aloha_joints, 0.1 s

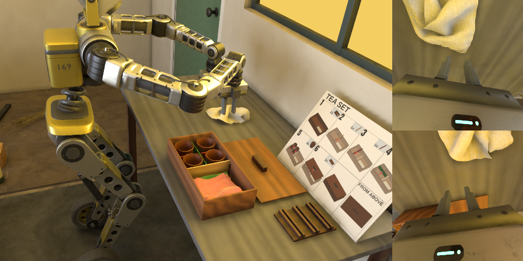R joints 76 36 -73 81 -103 97 -49, 519 -198 103, 0 0 -100, 100 4 0, 33. L joints 87 3 -97 60 91 -82 -31, 521 -7 70, 0 0 -100, -100 -4 0, 32. Torso joints 364. Base. Camera -58 -1337 803, 31 79 -53, 94 -32 7
[1.515, 0.057, -1.695, 1.044, 1.586, -1.437, -0.545, 0.29, 1.322, 0.621, -1.267, 1.416, -1.791, 1.693, -0.860, 0.30, 0.364, 0.000, 0.000, 0.000]

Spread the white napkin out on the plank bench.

[1.485, 0.025, -1.702, 0.996, 1.570, -1.418, -0.549, 0.29, 1.322, 0.621, -1.267, 1.416, -1.791, 1.693, -0.860, 0.30, 0.364, 0.000, 0.000, 0.000]
